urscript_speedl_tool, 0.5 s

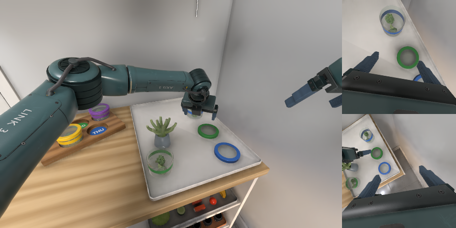R 348 168 313, -3 85 53, 100 2 3, 105. L 118 333 511, 18 86 48, 94 0 -35, 105. Base. Head 12 33. Camera 1279, 0 54 84, 100 0 0

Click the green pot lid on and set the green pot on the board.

speedl(in_tool([0.000, 0.000, 0.000, 0.00, 0.00, 0.00]), a=5) # right
rq_move(11) # right
speedl(in_tool([0.005, 0.082, 0.077, -0.08, 0.02, 0.15]), a=5) # left
rq_move(11) # left
set_base([0.000, 0.000, 0.000])
set_head([0.00, 0.00])
